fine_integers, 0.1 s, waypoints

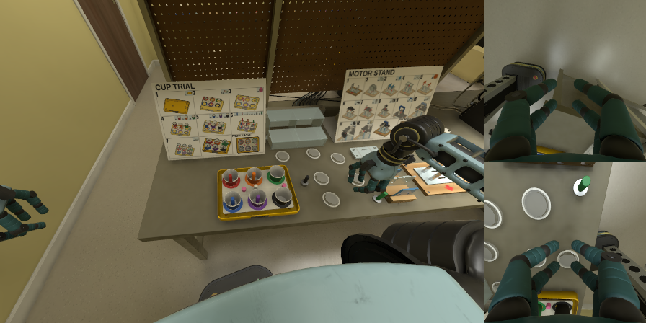R 269 -475 91, 0 1 -100, -99 17 0, 16, tips 19 -16 131, 19 17 131, -19 16 131, -19 -16 131. L 409 420 161, 0 0 -100, 98 17 0, 24, tips 19 20 131, 19 -20 131, -19 -20 131, -19 20 131. Base. Head -18 52. Camera 123 -23 566, 58 -19 -79, -31 -95 0
26856,-47480,9090,-20171,23926,106,1635,1856,-1591,13056,1857,1664,13142,-1857,1626,13087,-1857,-1642,13108,40893,41958,16088,20188,24060,15,2371,1862,2000,13106,1857,-1991,13098,-1857,-2022,13124,-1857,1961,13086,0,0,0,-3159,9085

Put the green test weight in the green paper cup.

23062,-53877,8663,-20296,24045,26,1594,1856,-1563,13004,1857,1568,13076,-1857,1597,13100,-1857,-1564,13097,40911,42035,16074,20183,24056,48,2370,1862,2001,13103,1857,-1995,13093,-1857,-1991,13076,-1857,1958,13058,-30,42,-3,-3090,9082
